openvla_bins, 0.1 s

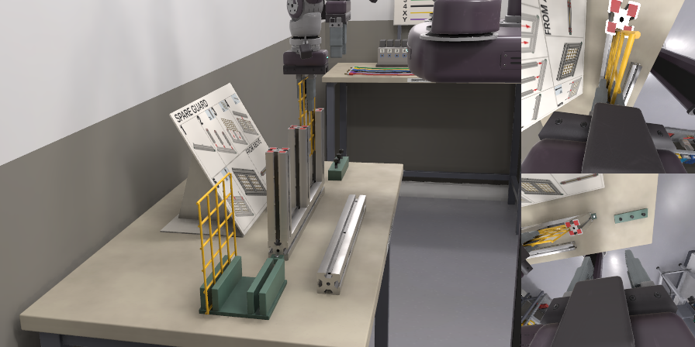R 193 -304 1703, 3 96 28, 25 -28 93, 60. L 105 -157 1569, 4 96 28, 97 4 -25, 9. Base. Camera 537, -3 -96 -28

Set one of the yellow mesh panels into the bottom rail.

128 128 128 128 128 128 163 129 140 131 128 128 128 0 128 128 128
